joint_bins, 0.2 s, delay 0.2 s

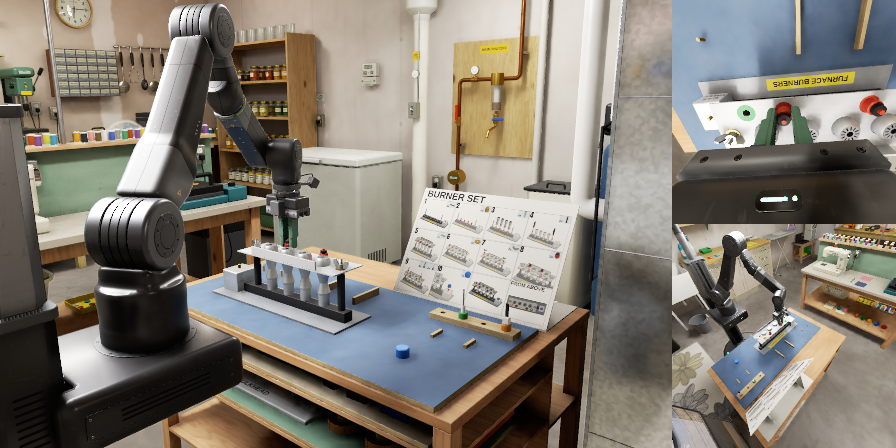R joints -27 45 83 0 52 26, 553 180 162, 0 0 -100, 3 -100 0, 19. Torso joints 479. Base. Camera -365 -853 524, 71 67 -22, 68 -73 -2

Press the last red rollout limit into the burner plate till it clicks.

128 131 128 128 125 128 22 128 128 128 128
